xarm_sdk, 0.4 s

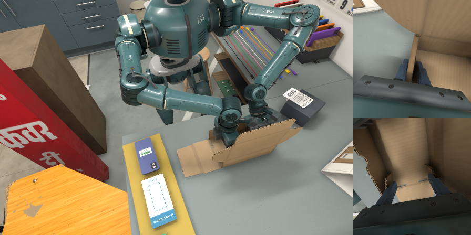R 528 -16 52, 8 -1 -100, 99 -7 8, 82. L 555 161 22, 57 9 -81, -8 -98 -17, 24. Base. Camera 801 -260 724, -57 15 -81, 34 94 -7
right.set_servo_cartesian([527.5, -15.7, 52.4, 175.2, 0.3, 85.8])
right.set_gripper_position(631)
left.set_servo_cartesian([555.2, 160.6, 22.5, -168.3, -33.8, -11.1])
left.set_gripper_position(184)
base.move(0.0, 0.0, 0.0)

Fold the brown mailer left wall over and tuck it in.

right.set_servo_cartesian([528.0, -25.8, 51.4, 175.2, 0.3, 86.3])
right.set_gripper_position(585)
left.set_servo_cartesian([555.2, 158.9, 14.4, -168.2, -34.5, -11.1])
left.set_gripper_position(183)
base.move(0.0, -0.1, 0.0)
